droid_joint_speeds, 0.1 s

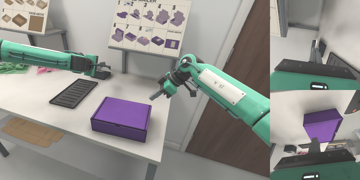R joints 98 40 -90 83 -57 74 -56, 666 -137 165, -4 57 -82, -99 -10 -2, 0. L joints 110 36 -120 90 36 -47 0, 834 224 170, 90 3 -43, -43 -2 -90, 0. Torso joints 480. Base. Camera 172 -194 521, 80 23 -55, 31 -95 7

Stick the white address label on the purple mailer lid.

[-0.02, 0.00, -0.01, 0.00, -0.01, -0.02, -0.01, 1.00, 0.07, -0.20, 0.06, 0.56, -0.08, -0.67, 0.42, 1.00, 0.013, 0.000, 0.000, 0.00]
